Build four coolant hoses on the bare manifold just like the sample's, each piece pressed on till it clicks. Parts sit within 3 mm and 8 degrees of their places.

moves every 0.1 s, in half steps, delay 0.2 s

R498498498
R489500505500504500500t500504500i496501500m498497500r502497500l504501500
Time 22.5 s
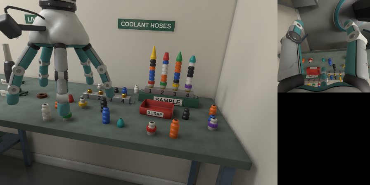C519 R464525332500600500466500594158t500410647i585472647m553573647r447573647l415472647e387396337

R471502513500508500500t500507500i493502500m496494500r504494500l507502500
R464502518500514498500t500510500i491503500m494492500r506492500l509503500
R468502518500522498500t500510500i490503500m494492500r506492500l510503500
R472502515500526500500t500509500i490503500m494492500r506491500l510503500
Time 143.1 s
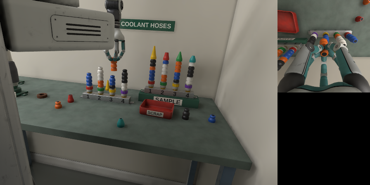C519 R468530471500600499458501591018t500486646i516496646m511514646r490515646l484495646e458390405

R498504498502500500500
R500498496
hold
hold
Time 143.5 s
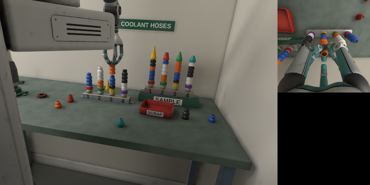C519 R467533472500600500458500591018t500486646i516496646m511515646r490515646l484495646e458391408

hold
R502498496
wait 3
R500508496
R500518496
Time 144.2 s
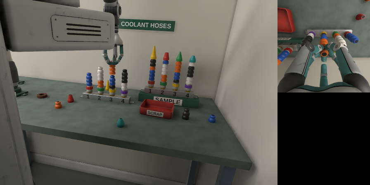C519 R467533472500600500458500591018t500486646i516495646m511515646r490515646l484495646e458392408

R500518498t501533473i455514450l544514453
R502514498
R502514496
R500514496
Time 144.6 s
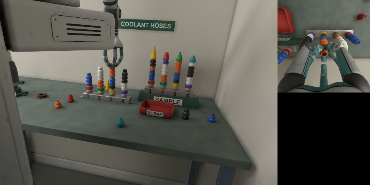C519 R467537472500600500458500591018t500486646i516496646m511515646r490515646l484495646e458394410

R499520494
R499530494
R499530494t500535470i455514452m472461453r527462454
hold
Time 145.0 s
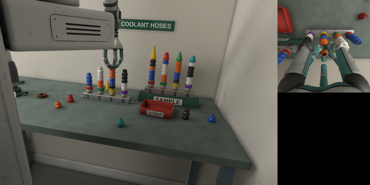C519 R467538473500600501458499591018t500486646i516495646m510515646r490515646l484495646e459394411

R501530494
hold
R501528494
R501512494
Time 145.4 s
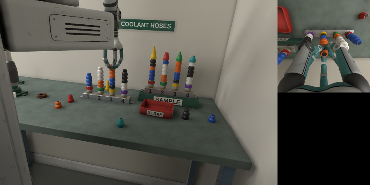C519 R467538473500600502459498591018t500486646i516495647m511515646r490515646l484495646e459394411

R501498494
R501494494
hold
hold
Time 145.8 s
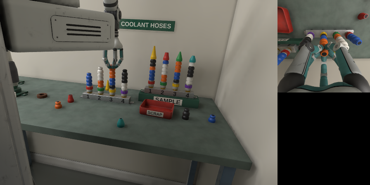C519 R467538473500600501458499591018t500486646i516495647m511515646r490515646l484495646e459394410

Rt500521484i467511472m480472473r519473474l532510473
R500494496t500492496i503499497m502502497r498503497l496498498
Rt500487496i509497499m506508499r494508499l491496499
Rt500487496i510497499r494508499l491497499
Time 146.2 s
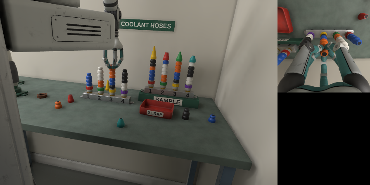C519 R467538472500600501458499591019t500484645i516494646m511514646r490515645l484494646e459394410

Rt500483499i510498499m505509499r494509499l490498498
Rt500493503i510497501m505507501r495507501l489497501
Rt500498505i505499502m502504502r497504503l494498503
Rt500503504m501501502r499501503l497499503
